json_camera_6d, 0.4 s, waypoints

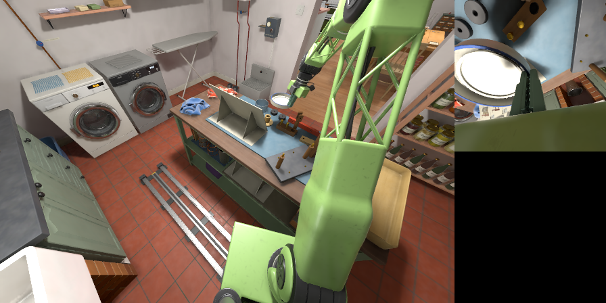R 372 -269 916, -16 67 72, 36 72 -59, 3. Base. Camera 766, 0 -63 -78
{"arm": {"position": [0.372, -0.269, 0.916], "rotation": [0.918, -0.166, 0.361, 0.363, 0.723, -0.588], "gripper": 0.003}, "base": [0.000, 0.000, 0.000]}

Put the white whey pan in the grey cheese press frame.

{"arm": {"position": [0.397, -0.151, 0.825], "rotation": [0.868, -0.251, 0.429, 0.473, 0.683, -0.557], "gripper": 0.000}, "base": [0.000, 0.000, 0.000]}
